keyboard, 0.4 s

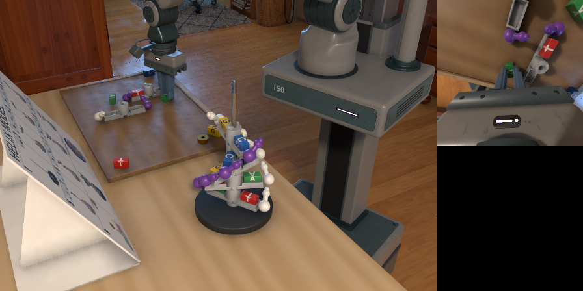R -145 568 1162, 0 100 0, -78 0 62, 14. Camera 598, -1 54 84, 100 1 0

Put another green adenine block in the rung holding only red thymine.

> a2 r8 w4 e1 x14
